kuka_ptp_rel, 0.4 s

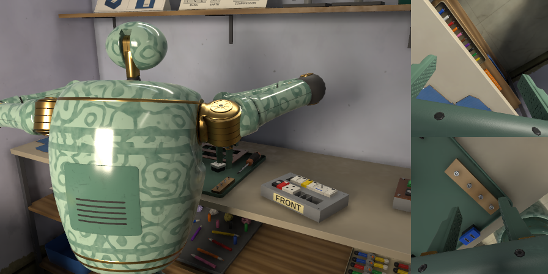R joints 123 53 -115 136 117 -90 -23, 386 -209 103, 0 -1 -100, -77 -64 1, 50. L joints 83 74 -66 120 128 -120 108, 438 351 125, -1 0 -100, -37 93 0, 110. Torso joints 213. Base. Camera -804 -369 595, 93 18 -31, 18 -98 -2

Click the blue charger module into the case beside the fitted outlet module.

R: PTP_REL {A1 -4.08, A2 -17.07, A3 3.47, A4 -1.22, A5 -2.23, A6 2.91, A7 -6.19}
L: PTP_REL {A1 0.08, A2 -0.03, A3 0.00, A4 -0.01, A5 0.09, A6 -0.09, A7 0.08}
